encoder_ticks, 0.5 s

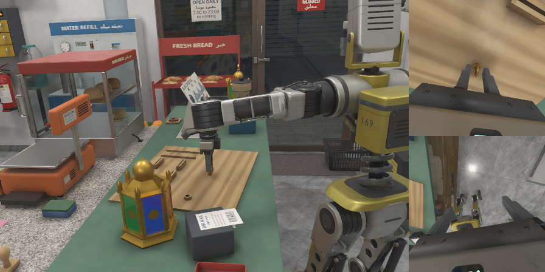R joints 154 38 -125 90 -44 101 -139, 388 -217 416, 0 0 -100, 0 -100 0, 110. L joints 93 94 -109 112 -97 75 85, 315 449 45, 0 0 -100, 91 -41 0, 28. Torso joints 465. Base. Camera -832 767 603, 91 -24 -34, -27 -96 -5
3798,2477,624,3071,1552,3200,470,110,3103,3122,804,3328,946,2900,3010,28,465,0,0,2048

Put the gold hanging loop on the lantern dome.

3798,2477,624,3071,1552,3200,470,110,3091,3118,795,3322,944,2876,3010,0,465,0,0,2048
